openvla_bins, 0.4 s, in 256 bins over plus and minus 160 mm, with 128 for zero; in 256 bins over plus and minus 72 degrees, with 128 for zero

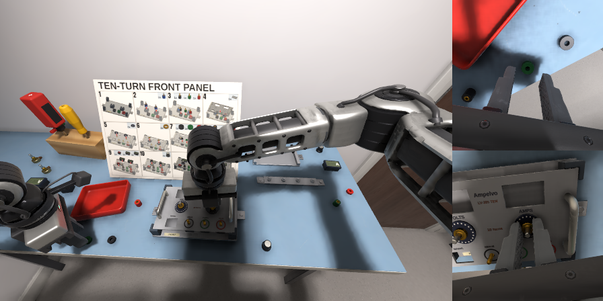R -35 141 445, 0 70 71, 100 -6 6, 14. L -349 200 406, 0 70 71, 68 53 -51, 31. Base. Head 0 46. Camera 473, 0 -70 -72

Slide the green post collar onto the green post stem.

128 128 128 128 142 142 14 128 128 128 128 128 128 72 128 128 128 128 128
